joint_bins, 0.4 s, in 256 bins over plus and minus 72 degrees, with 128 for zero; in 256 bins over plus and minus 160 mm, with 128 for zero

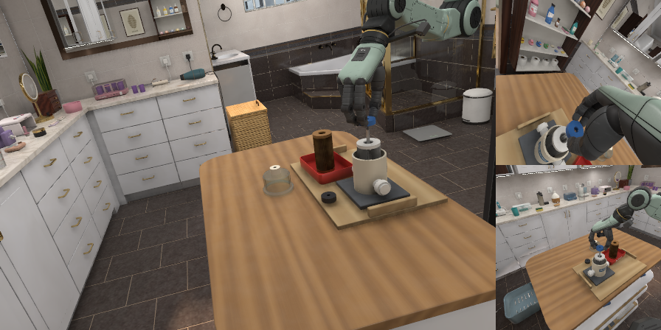R joints -44 3 108 2 -73 -3, 426 376 999, 0 0 -100, 68 74 0, 32, tips 19 31 148, 31 82 150, 8 82 150, -13 51 67. Torso joints 837. Camera 532 1219 1271, 22 -90 -39, -97 -16 -18

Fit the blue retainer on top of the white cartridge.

128 127 126 128 131 128 38 128 128 128 128 128 128 128 128 128 128 128 128 128
